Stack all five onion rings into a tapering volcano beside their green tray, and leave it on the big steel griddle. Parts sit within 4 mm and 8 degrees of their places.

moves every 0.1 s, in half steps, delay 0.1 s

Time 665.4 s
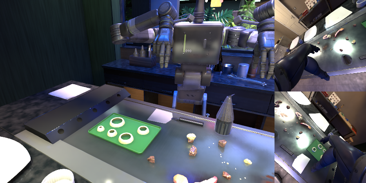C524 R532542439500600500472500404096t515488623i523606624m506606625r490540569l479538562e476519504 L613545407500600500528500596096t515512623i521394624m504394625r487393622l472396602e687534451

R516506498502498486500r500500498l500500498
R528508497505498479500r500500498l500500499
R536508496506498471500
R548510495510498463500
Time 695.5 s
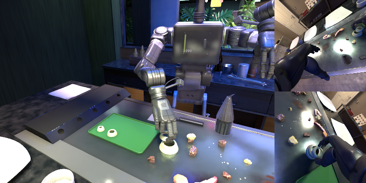C524 R529601387500600500526500403042t515518624i524575625m506575625r490541559l478541554e511564486 L614545407500600500528500596096t515512623i521394624m504394625r487393622l472396602e687534451

R505502494
hold
R500498503500500500500
hold
R500500503
R500506503
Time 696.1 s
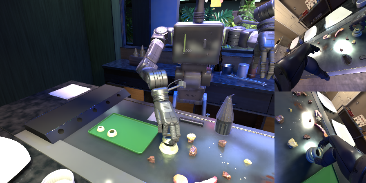C524 R530602386500600500526500403042t515518624i524575625m506575625r490541559l478541554e513563486 L613545407500600500528500596096t515512623i521394624m504394625r487393622l472396602e687534451

R500516503
R498516504
R498512504t500504500
R500506503t500501500i500499500m500499500
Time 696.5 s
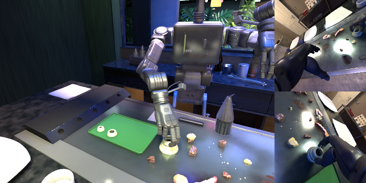C524 R530605386500600500526500403042t515518624i524575625m506575625r490541559l478541554e513564486 L613545407500600500528500596096t515512623i521394624m504394625r487393622l472396602e687534451

Rt500499500i500501500m500501500
Rt500499500i500502500m500502500
Rt500498500i500503500m500502500
Rt500497500i500503500m500503500
Rt500495500i500505500m500506500r500500501l500500501
